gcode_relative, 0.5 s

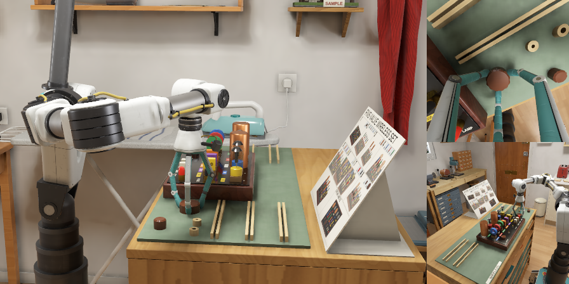R 433 -188 28, 0 0 -100, -85 -52 0, 46, tips 0 -28 204, 25 16 204, -26 16 205. Base. Camera 610 -1574 527, -8 97 -23, 100 9 1

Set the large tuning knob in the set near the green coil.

G91 G1 X0.9 Y-0.5 Z37.0 A0.1 B0.1 C1.5 S30.9
M100 (index) -1.2 -0.8 0.0
M100 (middle) 0.5 -1.3 -0.5
